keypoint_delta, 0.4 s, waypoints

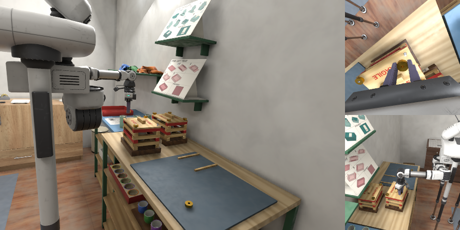R -262 266 1220, 0 100 0, -18 0 98, 27. Base. Camera 490, 2 21 98, 100 -9 0

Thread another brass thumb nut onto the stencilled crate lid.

R486516509501500510497500490 B500500500
